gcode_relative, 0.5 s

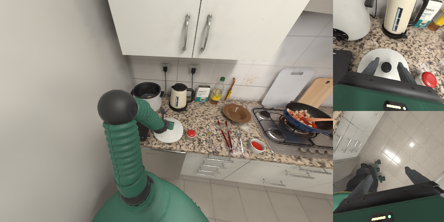R 344 -465 327, 0 0 -100, 0 -100 0, 110. L 452 415 104, 61 34 -72, 48 -88 0, 62. Base. Head 46 46. Camera 88 57 762, 48 50 -72, 72 -69 0

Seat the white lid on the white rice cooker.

T2 G91 G1 X2.0 Y0.3 Z-13.3
